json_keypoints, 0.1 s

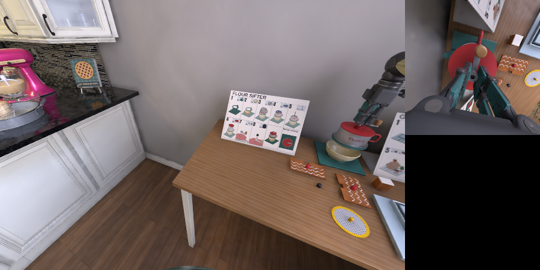R 958 -404 1060, 1 0 -100, -100 7 -1, 16. Base. Camera 131 33 1397, 75 32 -58, 39 -92 0
{"arm": {"points": [957.2, -404.1, 1179.6, 975.8, -405.3, 1059.7, 939.8, -402.8, 1059.5]}, "base": [0.0, 0.0, 0.000]}

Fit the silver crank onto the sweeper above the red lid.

{"arm": {"points": [957.6, -404.8, 1177.0, 968.1, -405.4, 1057.0, 948.2, -404.0, 1056.9]}, "base": [0.2, 0.0, 0.000]}
